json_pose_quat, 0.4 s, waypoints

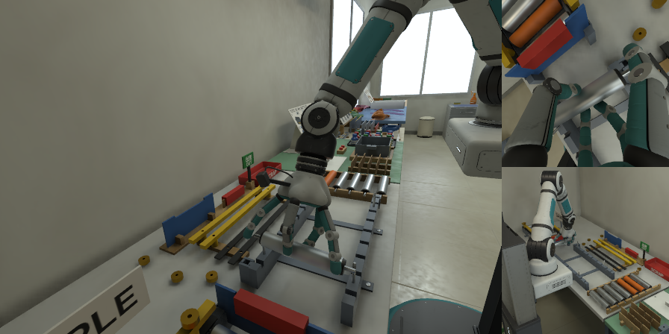R 452 484 112, 9 42 -90, -1 -91 -42, 29, tips 0 -24 146, 89 -29 145, 13 17 145, -12 18 145, -89 -29 145. Base. Camera 294 873 421, 50 -81 -31, -86 -50 -8
{"arm": {"position": [0.452, 0.484, 0.112], "rotation": [0.217, -0.975, 0.014, -0.044], "gripper": 0.029, "thumb": [0.000, -0.024, 0.146], "index": [0.089, -0.029, 0.145], "middle": [0.013, 0.017, 0.145], "ring": [-0.012, 0.018, 0.145], "little": [-0.089, -0.029, 0.145]}, "base": [0.000, 0.000, 0.000]}

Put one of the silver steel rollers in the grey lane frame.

{"arm": {"position": [0.453, 0.483, 0.074], "rotation": [0.220, -0.974, 0.014, -0.046], "gripper": 0.014, "thumb": [0.000, -0.009, 0.138], "middle": [0.015, 0.005, 0.141], "ring": [-0.016, 0.006, 0.141]}}
